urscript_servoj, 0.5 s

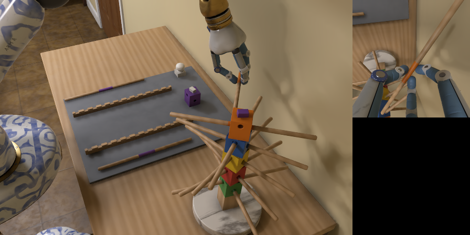R joints -8 41 -16 63 -6 58 33, 706 -82 278, 30 -29 -91, 77 -49 41, 16, tips 0 -14 147, 14 9 148, -14 9 147. Torso joints 573. Base. Camera 284 -680 807, 28 67 -68, 92 -38 0
servoj([-0.1348, 0.7212, -0.2813, 1.0979, -0.1113, 1.0107, 0.5825])
rq_move(227)
set_thumb([0.000, -0.014, 0.147])
set_index([0.014, 0.009, 0.148])
set_middle([-0.014, 0.009, 0.147])
set_torso([0.573])
set_base([0.000, 0.000, 0.0000])

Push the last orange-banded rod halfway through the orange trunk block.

servoj([-0.0475, 0.7160, -0.2497, 0.9359, -0.0415, 1.1438, 0.5259])
rq_move(231)
set_thumb([0.000, -0.012, 0.146])
set_index([0.014, 0.009, 0.147])
set_middle([-0.013, 0.008, 0.146])
